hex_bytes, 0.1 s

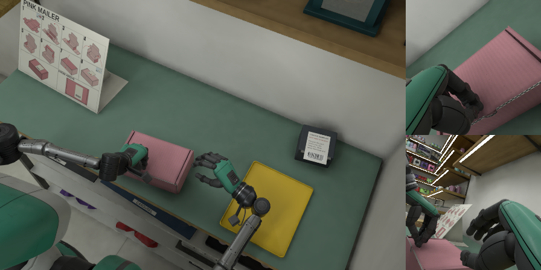R -6 1067 556, -79 46 40, -20 -81 54, 24, tips 15 27 124, 21 66 125, 4 67 125, -13 67 121, -28 69 109. L -188 1122 596, 2 100 5, -37 6 -93, 0, tips 13 -46 119, 21 -48 124, 6 -50 125, -12 -51 122, -27 -53 109. Base. Camera 1208, 1 84 54, 100 -1 0

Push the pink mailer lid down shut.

800800800800800800C06800800800800800800800800800800800800800800800800800800800800800FFF7F78568418067C18277F37E680D800800800800800800800800800
